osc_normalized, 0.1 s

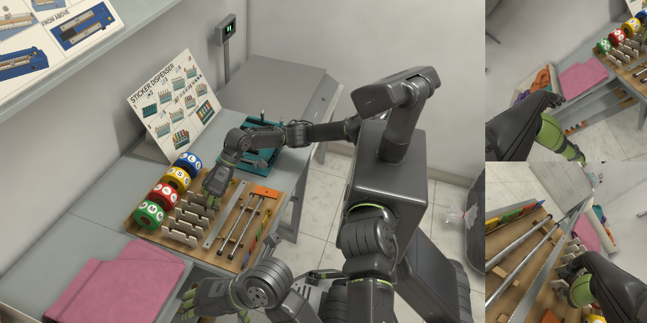R 490 12 836, 26 -2 -97, 9 100 0, 16, tips 15 32 124, 24 62 126, 6 62 125, -10 40 66, -21 39 60. L 311 439 1019, -1 0 -100, -100 0 1, 96, tips 15 12 123, 21 -106 124, 4 -106 125, -13 -107 122, -28 -104 102. Base. Camera 147 783 1792, 23 -70 -68, -95 -31 0

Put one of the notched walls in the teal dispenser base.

[0.000, 0.000, 0.000, 0.000, 0.000, 0.000, 0.67, 0.000, 0.000, 0.000, 0.000, 0.000, 0.000, 0.000, 0.000, 0.000, 0.000, 0.000, 0.000, 0.000, 0.000, 0.000, 0.000, 0.000, 0.000, 0.000, 0.000, 0.000, -1.00, 0.000, 0.000, 0.000, 0.000, 0.000, 0.000, 0.000, 0.000, 0.000, 0.000, 0.000, 0.000, 0.000, 0.000, 0.000, 0.000, 0.000, 0.000]
